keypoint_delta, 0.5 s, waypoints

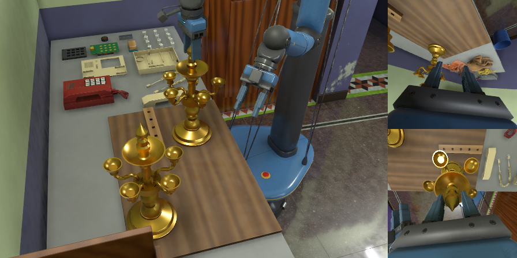R -4 598 1042, 1 100 1, -45 0 89, 41. L 158 686 863, -38 75 -54, 82 0 -57, 48. Base. Camera 955, 0 66 75, 100 0 0

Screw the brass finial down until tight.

R500500500489500542511500458 L500500500500500500500501500 B500501500
